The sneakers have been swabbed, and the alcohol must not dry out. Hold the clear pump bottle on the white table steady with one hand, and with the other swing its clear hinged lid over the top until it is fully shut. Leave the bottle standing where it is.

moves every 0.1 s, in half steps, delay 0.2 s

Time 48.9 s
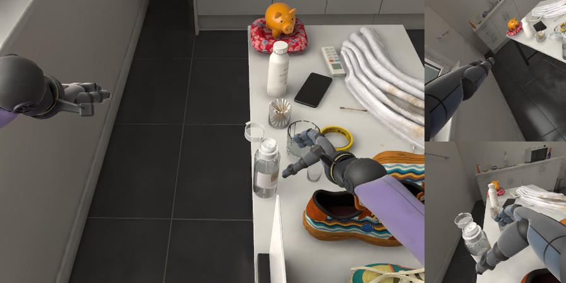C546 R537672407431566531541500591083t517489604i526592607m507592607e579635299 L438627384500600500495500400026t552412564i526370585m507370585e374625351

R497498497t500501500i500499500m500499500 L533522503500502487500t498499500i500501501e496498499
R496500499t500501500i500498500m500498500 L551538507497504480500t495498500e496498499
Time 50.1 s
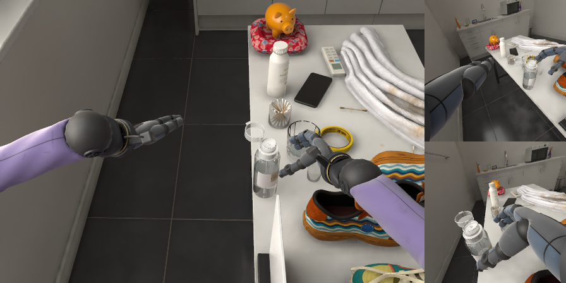C546 R536674408431566531542500591081t517492605i526589607m507589607e578635301 L477656390551585491486498401026t551412563i526370585m507370585e381646353

R494502500 L547550513497504463500
R494502500 L543548512496504465500
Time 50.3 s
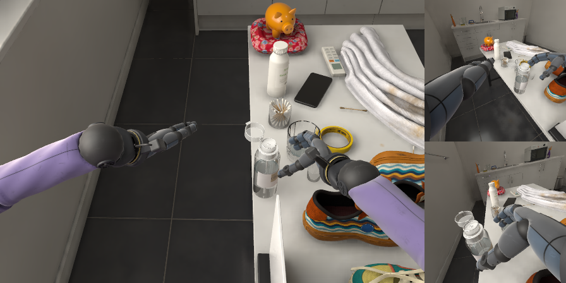C546 R535675408431565532542500591081t517492605i526589607m507589607e578635301 L484662392562578489484498401026t551412563i526370585m507370585e383654352

R494502500 L540546511496504465500
R494500500 L536542510497506463500
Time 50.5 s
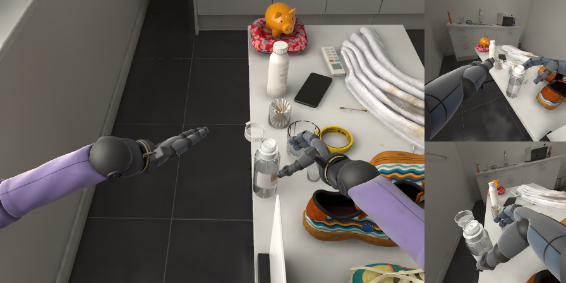C546 R535675409431565531542500591081t517492605i526589607m507589607e578635302 L489668393572568487482499402026t551412563i526370585m507370585e385660350

R493500498 L529540509497506463500
R495502498 L522536507497504467500
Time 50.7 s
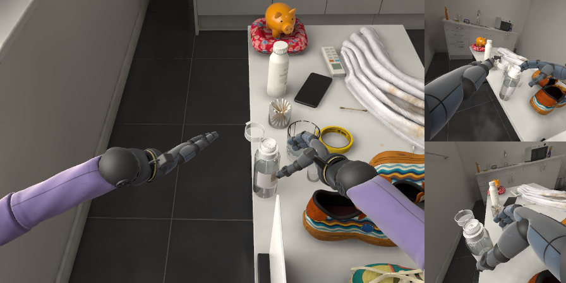C546 R534676409431565532542500591081t517492605i526589607m507589607e578635302 L494673394580558484480500402026t551412563i526370585m507370585e387667348

R496500499 L517530506496502472500
R496498499 L512522504496502478500
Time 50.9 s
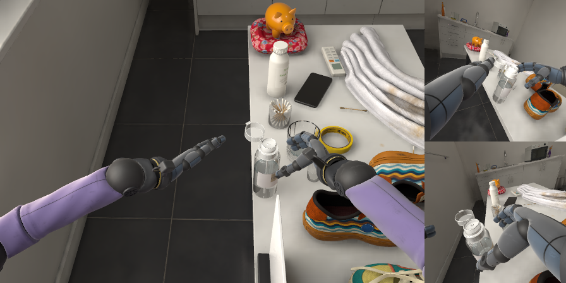C546 R534676409431565532542500591081t517492605i526589607m507589607e578636302 L497677395586547481478501402026t551412563i526370585m507370585e389672345

R495498498 L507514502498502484500
R495498498 L502504499
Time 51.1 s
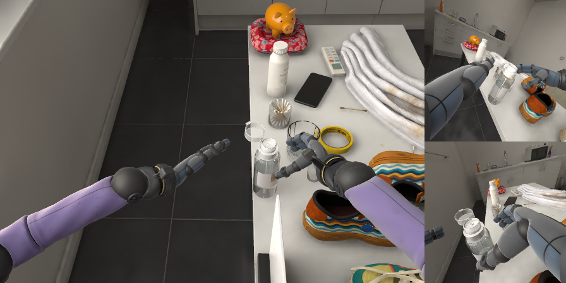C546 R534676409431565532542500591081t517492605i526589607m507589607e577636303 L499680397590538480477502403026t551412563i526370585m507370585e390675344

L499500498501500496500
hold
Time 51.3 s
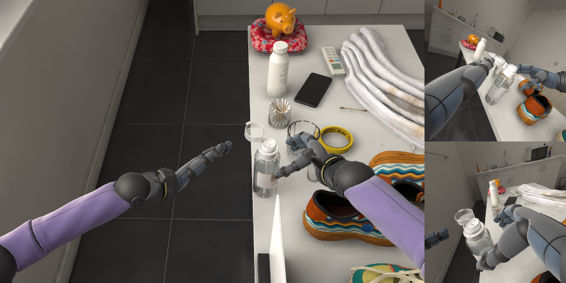C546 R534677409431565532542500591081t517492605i526589607m507589607e577636303 L500681397592533479477502403026t551412563i526370585m507370585e391675344

hold
hold
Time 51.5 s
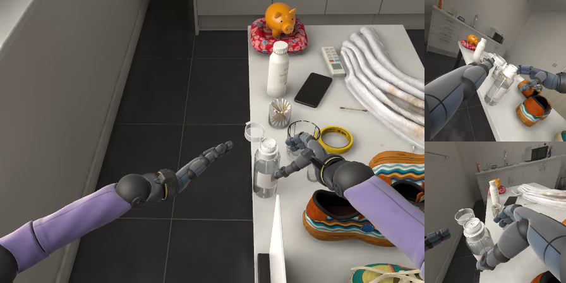C546 R534677409431565532542500591081t517492605i526589607m507589607e577636303 L500681397592532479477503403026t551412563i526370585m507370585e391676343

hold
L496494495
L495492493
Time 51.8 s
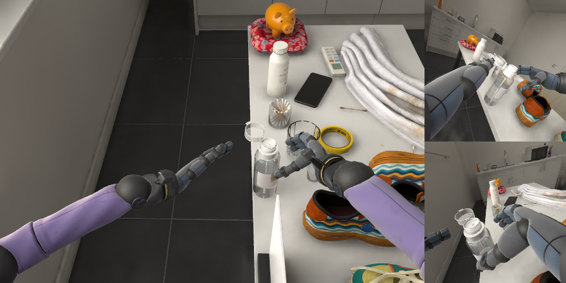C546 R534677409431565532542500591081t517492605i526589607m507589607e577636303 L500681397592532479477503403026t551412563i526370585m507370585e391676343

hold
hold
